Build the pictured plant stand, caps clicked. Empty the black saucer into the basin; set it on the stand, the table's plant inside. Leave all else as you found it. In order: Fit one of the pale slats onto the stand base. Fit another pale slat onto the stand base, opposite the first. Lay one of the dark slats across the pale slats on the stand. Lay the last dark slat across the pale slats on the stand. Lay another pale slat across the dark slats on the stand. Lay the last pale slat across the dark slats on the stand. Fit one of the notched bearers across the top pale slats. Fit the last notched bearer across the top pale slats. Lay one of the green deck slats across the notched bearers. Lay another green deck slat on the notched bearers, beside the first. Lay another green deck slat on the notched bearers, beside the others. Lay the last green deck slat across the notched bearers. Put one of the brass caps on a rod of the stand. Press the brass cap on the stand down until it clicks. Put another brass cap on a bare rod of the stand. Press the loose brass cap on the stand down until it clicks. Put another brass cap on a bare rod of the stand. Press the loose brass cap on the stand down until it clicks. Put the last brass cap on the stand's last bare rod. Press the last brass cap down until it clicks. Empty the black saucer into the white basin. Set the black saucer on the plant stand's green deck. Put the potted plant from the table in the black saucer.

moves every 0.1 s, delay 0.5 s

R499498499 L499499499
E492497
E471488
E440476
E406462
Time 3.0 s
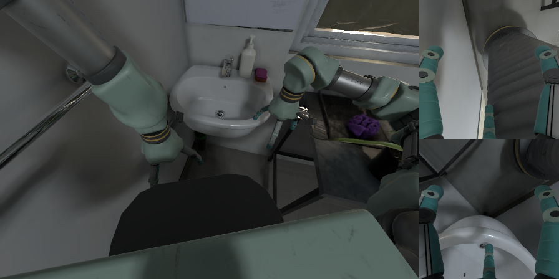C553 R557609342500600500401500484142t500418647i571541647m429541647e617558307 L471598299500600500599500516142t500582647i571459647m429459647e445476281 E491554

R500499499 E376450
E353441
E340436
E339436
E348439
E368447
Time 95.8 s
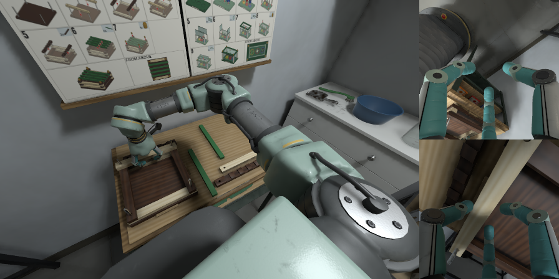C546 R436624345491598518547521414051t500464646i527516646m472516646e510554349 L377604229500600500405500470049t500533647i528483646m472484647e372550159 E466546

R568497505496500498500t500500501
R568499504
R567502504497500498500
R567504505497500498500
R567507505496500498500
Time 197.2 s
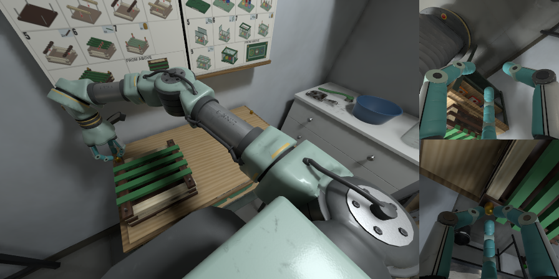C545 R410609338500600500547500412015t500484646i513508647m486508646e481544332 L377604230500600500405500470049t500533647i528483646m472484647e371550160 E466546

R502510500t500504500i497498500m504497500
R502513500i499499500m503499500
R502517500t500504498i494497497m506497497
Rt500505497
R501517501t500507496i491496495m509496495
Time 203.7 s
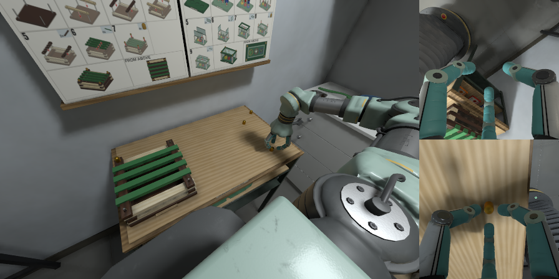C545 R575633370500600500480500402031t500477647i520512646m479512647e616554316 L376604230500600500405500470049t500533647i528483646m472484647e370550160 E466546

hold
Rt500505500i497498500m504498500
Ri491494500m509495500
Rt500505500m509495500
Rt500505500i496497500m505497500
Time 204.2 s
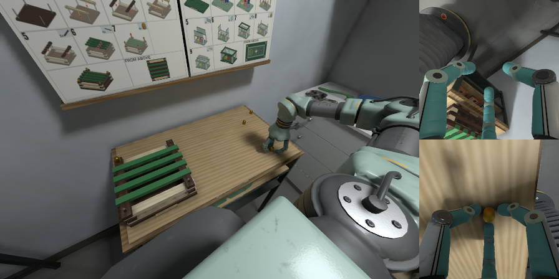C545 R574639370500600500480500402031t500477647i520512646m479512647e615555318 L376604230500600500405500470049t500533647i528483646m472484647e370550160 E466546

Rt500505500i497498500m503498500
Rt500507497i491495495m509495495
Rt500513493i482490489m518490489
Rt500514492i481489487m519489487
R500497499t500512494i483490490m516491490
R499489498t500511494i484491490
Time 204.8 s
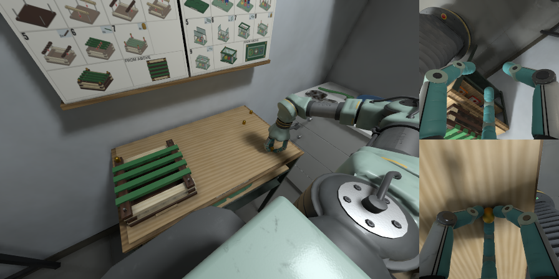C545 R574639370500600500480500402017t500482647i514508647m487508647e615555318 L376604230500600500405500470049t500533647i528483646m472484647e370550160 E466546

R495480496i483490490m517492490
R480474488
R464473479t500513493i482490489
R450476471i482490488m518492489
R444479468i481489488
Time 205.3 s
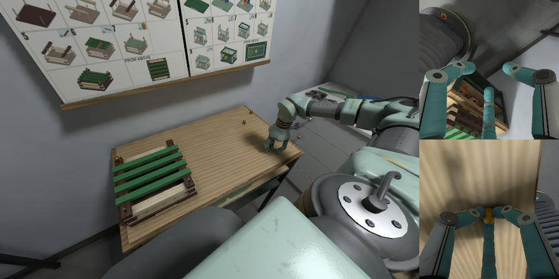C545 R575639370500600500480500402012t500485646i512507646m488506646e615555318 L376604230500600500405500470049t500533647i528483646m472484647e370550160 E466546

R442481467t500514493m519491488
R442482466
R442482466500500501500e475493529 Le500501501
R443482466
R443482466
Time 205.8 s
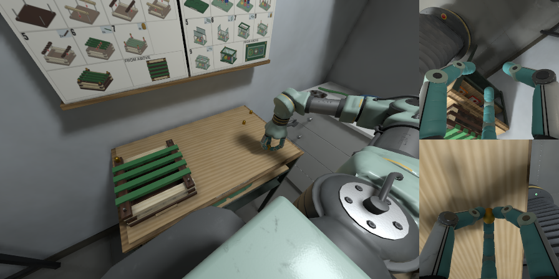C545 R565630365500600500480500402012t500485646i512507646m488506646e614554318 L376604230500600500405500470049t500533647i528483646m472484647e370550160 E466546

R443482466
R442483466
R442482466
R442482466e438487537
R443482466i480489487m520492488e432487533
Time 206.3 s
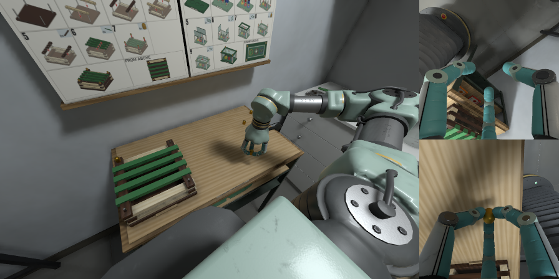C545 R541623351500600501480501402012t500485646i512507646m488506646e606552328 L376604230500600500405500470049t500533647i528483646m472484647e370550160 E466546

R443484466e428488529 Le501498501
R442487466e426493526
R442489466e420495520
R441493466
R441496466
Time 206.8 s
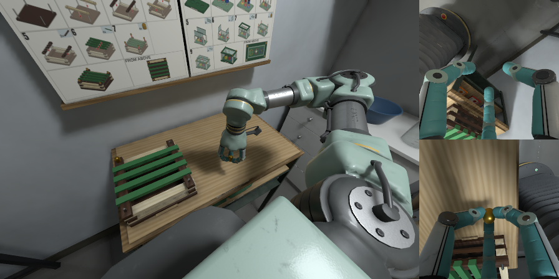C545 R516616337500600501481501402012t500485646i512507646m488506646e586548343 L377604230500600500405500470049t500533647i528483646m472484647e371550160 E466546

R441497465
R442497465
R442497466500501501500
R442497466
R441497466
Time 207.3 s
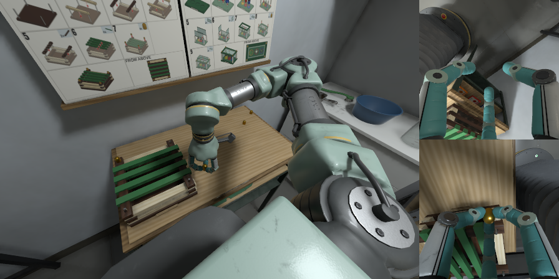C545 R492611324500600501480501402012t500485646i512507646m489507646e554544354 L377604230500600500405500470049t500533647i528483646m472484647e371550160 E466546

R442497466
R442497466
R444497467
R447498469
R459502476
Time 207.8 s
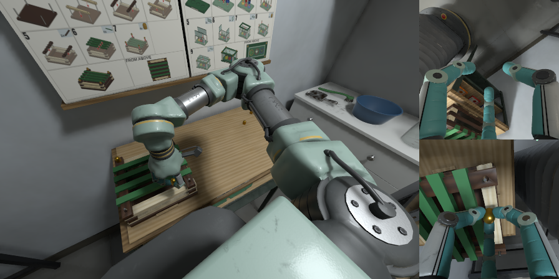C545 R467610309500600501480501402012t500485646i512507646m489507646e521545353 L377604230500600500405500470049t500533647i528483646m472484647e371550159 E466546

R473505484m520493488
R488505492
hold
R501500499
hold
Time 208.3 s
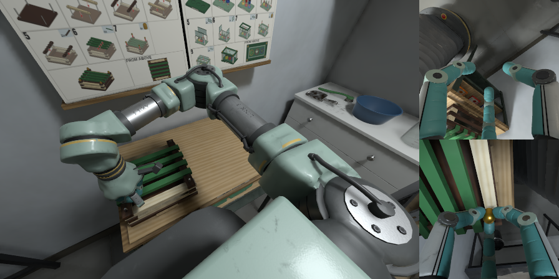C545 R442609295500600501480501402012t500485646i512507646m489507646e494546342 L377604230500600500405500470049t500533647i528483646m472484647e371550160 E466546

hold
hold
hold
hold
R503499501
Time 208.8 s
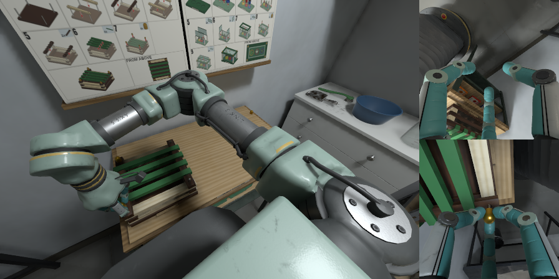C545 R435611291500600501480500402012t500485646i512507646m489507646e488547338 L377604230500600500405500470049t500533647i528483646m472484647e371550160 E466546

hold
hold
hold
hold
R502499499
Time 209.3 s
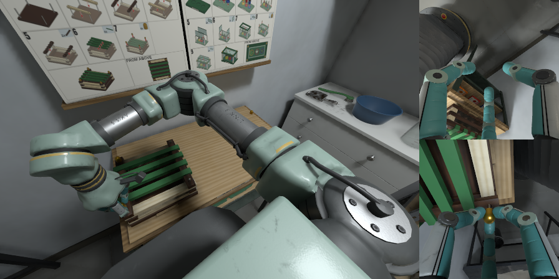C545 R435611291500600501480500402012t500485646i512507646m489507646e488547338 L377604230500600500405501470049t500533647i528483646m472484647e371550160 E466546

R501501499
R501503498
R501505498
R501505499
R502505500
R502505500
R502505500i480490487
R502505499
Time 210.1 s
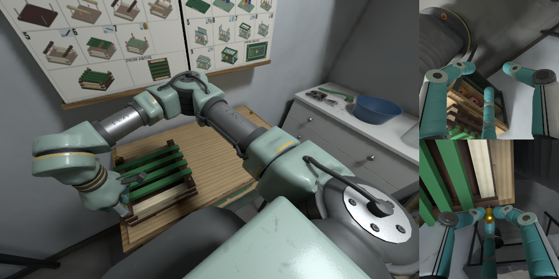C545 R435612291500600501480500402012t500485646i512507646m489507646e488548338 L377604230500600500405500470049t500533647i528483646m472484647e371550160 E466546

R501505499
R501504499
hold
hold
hold
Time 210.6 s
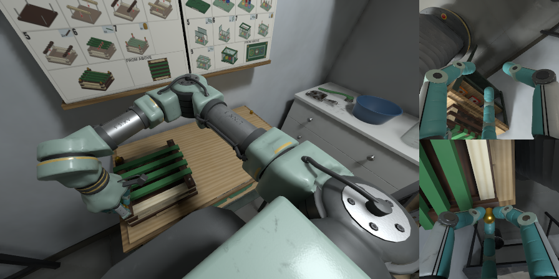C545 R435615291499600501480500402012t500485646i512507646m489507646e487550338 L377604230500600500405500470049t500533647i528483646m472484647e371550160 E466546

Rt500507496i489495494m510496495
Rt500501500i499500500m501500500
Rt500498500i501501500m499501500
Rt500497500i502501500m498502500
Rt500497500i503502500m497502500
Rt500497500i503502500m497502500
hold
Ri502501500m497502500
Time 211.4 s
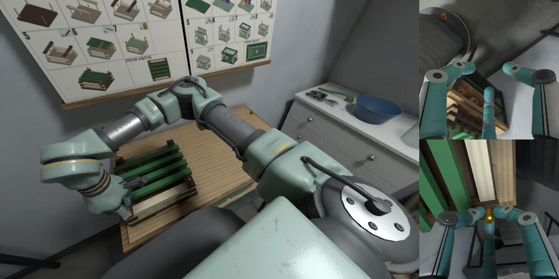C545 R435616291499600501480500402014t500484646i513508646m488507646e487551338 L377604230500600500405500470049t500533647i528483646m472484647e371550160 E466546

Rt500499500i502501500m497501500
Rt500499500
R502497500t500499500
R502495500
R502492500t500499500m499500500
R502488500
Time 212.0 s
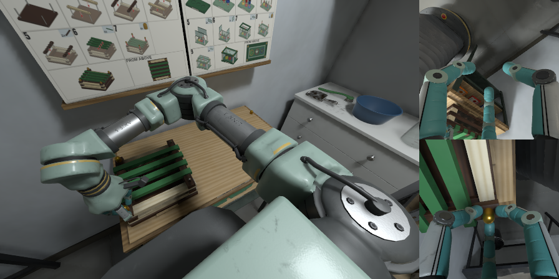C545 R435616291500600501480500402024t500480646i517510646m484510646e487551338 L377604230500600500405500470049t500533647i528483646m472484647e371550160 E466546

R501488499
hold
hold
R502498500
hold
hold
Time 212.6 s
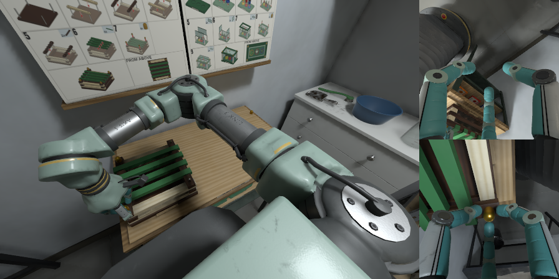C545 R435614291499600501480500402027t500478646i519511646m481511646e487550338 L377604230500600500405500470049t500533647i528483646m472484647e371550160 E466546

hold
R502494500t500503500i497498500m503499500
R502489501499500499500t500504500i496498500m503498500
R502488501m503498500
R502491500t500504500i496498500m503498500
R502495500500500500500t500504500i496498500m504498500
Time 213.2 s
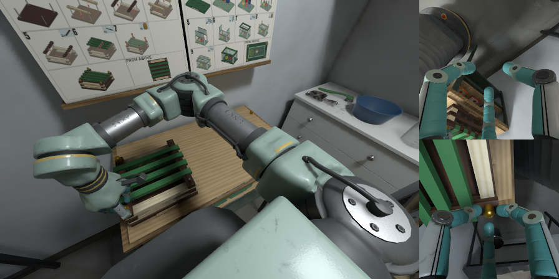C545 R435613291500600501480500402027t500478646i519511646m481511646e488548338 L377604230500600500405500470049t500533647i528483646m472484647e371550160 E466546

Ri496498500
R501499500t500504500i496498500m504498500
R501501499t500504500i496498500m504498500
R501503499t500504500i496497500
R502505499t500504500i496497500m504498500
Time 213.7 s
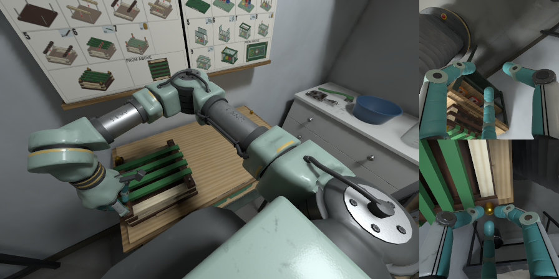C545 R435610291500600500480500402018t500483646i514508646m485509646e488546338 L377604230500600500405500470049t500533647i528483646m472484647e371550160 E466546

R502508500t500504500i496497500m504498500
R502510500t500504500i496497500m504498500
R502512500t500504500i496498500m504497500
R501516501t500505500i499500500m500500499
R500516502t500505497i493497496m508495495
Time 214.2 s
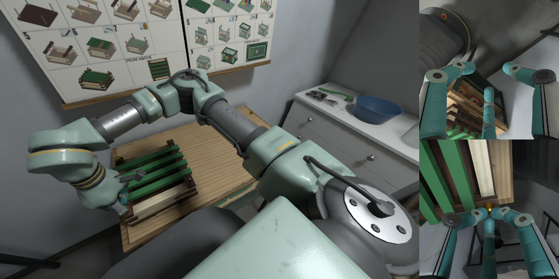C545 R435610291500600500480500402006t500489646i509505647m490506646e488546338 L377604230500600500405500470049t500533647i528483646m472484647e371550160 E466546

hold
hold
Rt500506497i491494495m509494495
Rt500507497i489494495m510494495
Rt500508496i488494494m511493494
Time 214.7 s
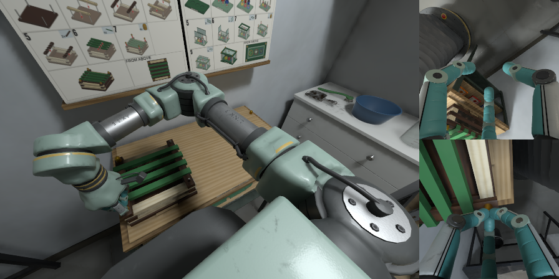C545 R434612292500600500479500402001t500492647i507504647m492505647e487548339 L377604230500600500405500470049t500533647i528483646m472484647e370550161 E466546

R501511501t500506497i491495495m509495495
R501506501t500498499i499500498m501499498
R502499501t500489500i509506500m491505500
R504489502t500485501i513508501m488507501
R515482508500501500500t500484502i514508502m486508502
R532479517500504500500t500492501i509505501m492504501
R548484526500506500500t500498500i503502500m497501500
R558490533500508500500t500501500
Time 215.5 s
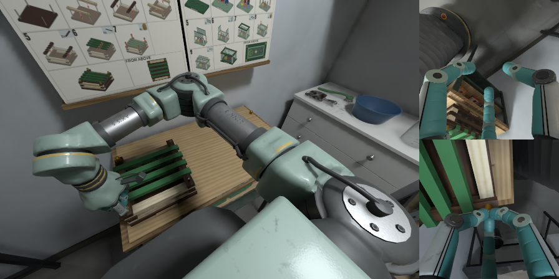C545 R434612292500600500479500402002t500491646i508504646m492505646e487548338 L376604230500600500405500470049t500533647i528483646m472484647e370550161 E466546

R561494535500508500500
R561496536500508500500
R560496534500507500500
R560496533500507500500
R561496532501507500500e574494512
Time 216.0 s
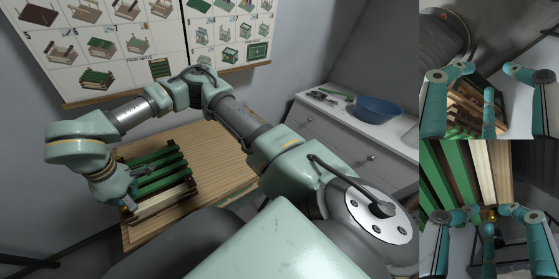C545 R443607296500600500476500403033t500475647i521512647m479512647e496545343 L377604230500600500405501470049t500533647i528483646m472484647e372550160 E466546

R562496532501508499500
R563496531500508499500
R564496530500508499500
R564497529500507500500
R564496529500507500500
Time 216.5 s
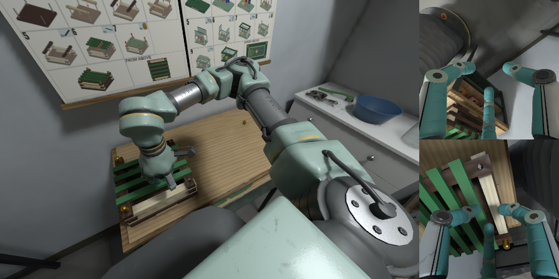C545 R467605311500600500466499406032t500476647i521512647m479512646e523544353 L377604230500600500405501470049t500533647i528483646m472484647e371550159 E466546

R564496528500507500500
R564496527500508499500
R565497526500508499500
R565496525501508499500
R564496524501507499500
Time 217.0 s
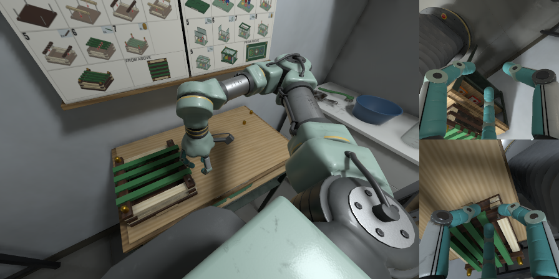C545 R493604324500600500455500411032t500476647i521512647m479512646e557543354 L377604230500600500405501470049t500533647i528483646m472484647e371550159 E466546

R563496523501507499500
R555497520500506500500
R544497515500505500500
R529498510
R514498505500502499500
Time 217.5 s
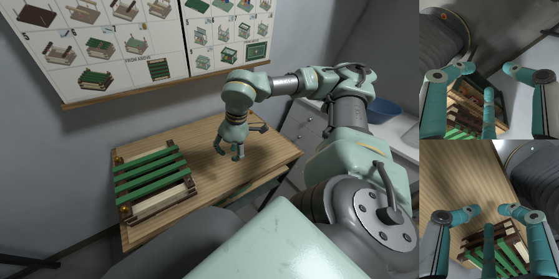C545 R519603336500600500446500416032t500476647i521512647m479512646e590545341 L377604230500600500405500470049t500533647i528483646m472484647e371550159 E466546

hold
hold
R500499499
hold
hold
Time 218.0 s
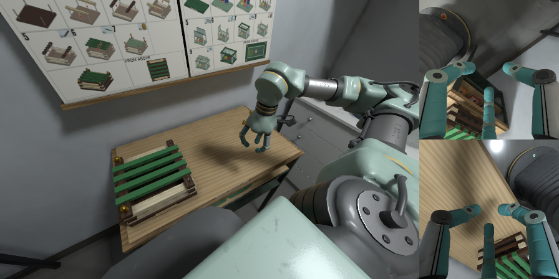C545 R540602344500600500439500421032t500476647i521512647m479512646e608550326 L376604230500600500405500470049t500533647i528483646m472484647e370550160 E466546

hold
hold
R500499499
hold
hold
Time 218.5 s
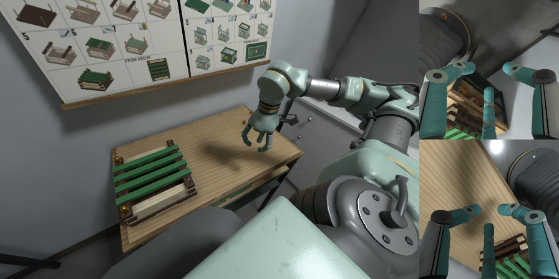C545 R542602344501600500438500421032t500476647i521512647m479512646e609550325 L377604230500600500405500470049t500533647i528483646m472484647e371550160 E466546

B501496500
B502486499
B504471499
B507457498
Ri499499500 B509447498
B509443498
B509445498
B508453498
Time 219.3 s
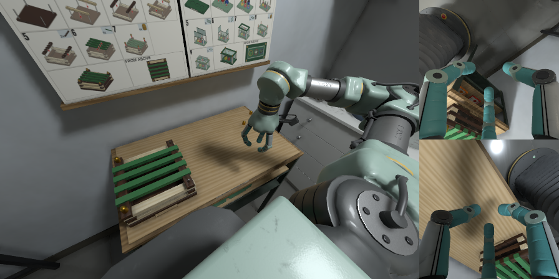C545 R542602345501600500438501421032t500476647i521512647m479512646e610550326 L377604230501600501405501470049t500533647i528483646m472484647e372550161 E466546

B506465499
B503480499
hold
hold
hold
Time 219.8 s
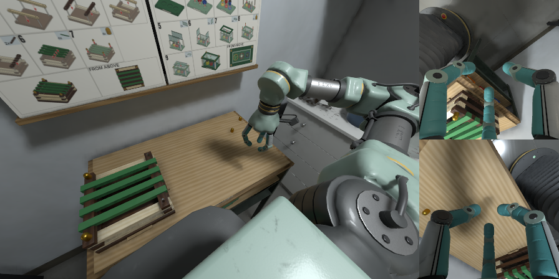C546 R542603344500600499438499421031t500476647i520512647m479512646e608550324 L376603230500600500405500470049t500533647i528483646m472484647e369549159 E466546

hold
hold
hold
hold
hold
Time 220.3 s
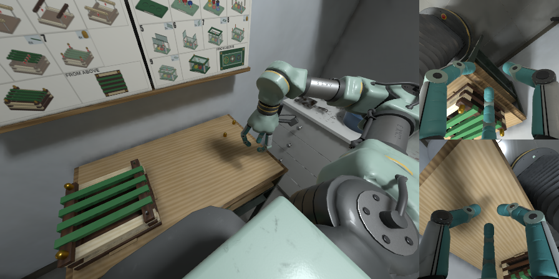C545 R541602343500600500438500421031t500476647i520511646m479512646e608550325 L376604229500600500405500470049t500533647i528483646m472484647e370550158 E466546

hold
hold
hold
hold
R498503507500502500500
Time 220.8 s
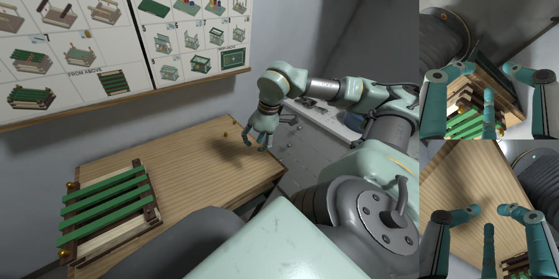C545 R542602344500600499438500421031t500476647i520511646m479512646e608550325 L376604230500600500405500470049t500533647i528483646m472484647e370550159 E466546

R494508517500506500500
R488516531500510500500
R482521542500514500500
R479525550500516500500
R478527553501517500500
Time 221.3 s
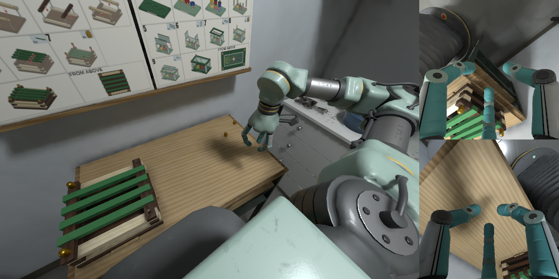C545 R542602344501600500438500421031t500476647i520511646m479512646e609550325 L377604230500600500405500470049t500533647i528483646m472484647e371550160 E466546

R478528554501518500500
R478528554501518501500
R478527554501518501500e460507528
R478527554501518501500e456509526
R478527553501517500500e455508524
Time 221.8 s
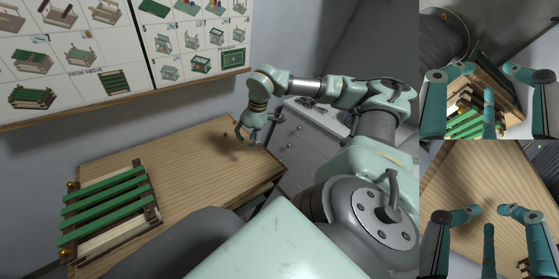C545 R536609357501600499428500431031t500476647i520511646m479512646e602550332 L376604230500600500405500470049t500533647i528483646m472484647e370550160 E466546

R479526549501516500500e455512521
R484523538501512500500
R490518524501508500500
R496511511
hold
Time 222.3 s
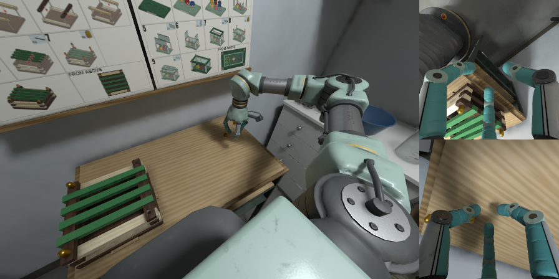C545 R527621380500600499412500452031t500476647i520511646m479512646e586552343 L377604230500600500405500470049t500533647i528483646m472484647e371550159 E466546

hold
R501499499
hold
hold
R500504500501501500500
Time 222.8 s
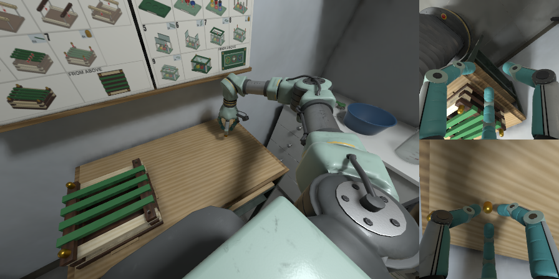C546 R521631395500600499406500467031t500476647i520511646m479512646e573557349 L377604229500600500405500470049t500533647i528483646m472484647e371550159 E466546

R500509501
R501514501
R501514501
R501514499
R500512499
